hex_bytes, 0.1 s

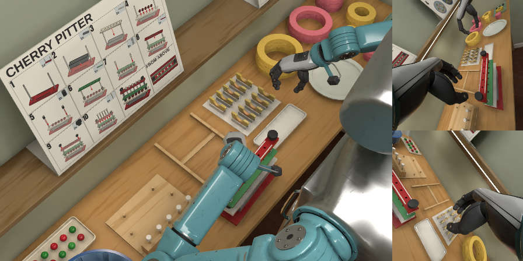R 257 1108 938, -4 100 1, -95 -4 31, 38, tips 15 21 125, 24 73 125, 7 73 125. L 95 1086 673, 0 100 6, 7 6 -100, 38, tips 15 -21 124, 24 -74 125, 6 -73 125. Base. Camera 1383, 0 82 58, 100 0 0

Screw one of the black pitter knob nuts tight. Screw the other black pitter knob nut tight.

8F68198838268077729BF8008008008008008008008008007F97FD85B7F17F97329A5800800800800800800800800800800800800
